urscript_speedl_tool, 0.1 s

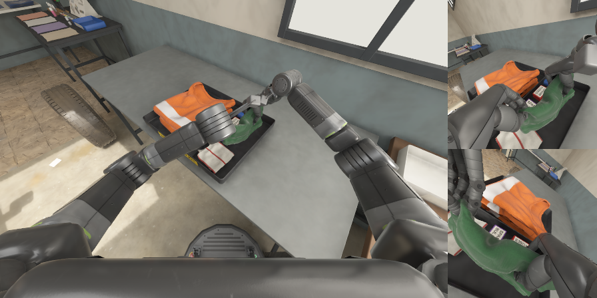R 111 465 481, 0 100 -10, -74 7 67, 8, tips 13 25 124, 20 50 126, 5 45 125, -12 50 120, -27 61 109. L 16 402 371, 32 92 20, 41 6 -91, 0, tips 16 -46 122, 23 -58 126, 4 -52 124, -13 -49 122, -27 -52 110. Base. Head 0 52. Camera 562, 0 82 57, 100 0 0

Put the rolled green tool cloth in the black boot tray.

speedl(in_tool([0.003, 0.004, 0.024, -0.34, 0.04, -0.03]), a=5) # right
rq_move(254) # right
set_thumb([0.000, 0.000, 0.000]) # right
set_index([0.000, 0.000, 0.000]) # right
set_middle([0.000, 0.000, 0.000]) # right
set_ring([0.000, 0.000, 0.000]) # right
set_little([0.000, 0.000, 0.000]) # right
speedl(in_tool([-0.009, 0.009, 0.031, 0.00, 0.00, 0.00]), a=5) # left
rq_move(255) # left
set_thumb([0.000, 0.000, 0.000]) # left
set_index([0.000, 0.000, 0.000]) # left
set_middle([0.000, 0.000, 0.000]) # left
set_ring([0.000, 0.000, 0.000]) # left
set_little([0.000, 0.000, 0.000]) # left
set_base([0.000, 0.000, 0.00])
set_head([0.00, 0.00])
